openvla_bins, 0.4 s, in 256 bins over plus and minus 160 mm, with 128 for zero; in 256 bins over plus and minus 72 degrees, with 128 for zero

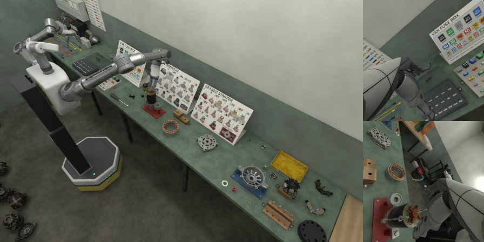R -216 -272 1541, -35 66 66, 5 72 -69, 98, tips 9 -7 134, 25 108 136, 7 108 135, -11 43 71. L -968 -691 1835, -1 65 76, -68 55 -49, 104, tips 9 10 133, 25 -112 135, 6 -113 135, -11 -113 131. Base. Camera 1254, 2 -65 -76

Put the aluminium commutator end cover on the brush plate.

121 109 140 129 116 109 223 128 129 128 128 128 128 128 128 128 128 128 128 128 128 128 128 128 128 255 128 128 128 128 128 128 128 128 128 128 128 128 128 128 128
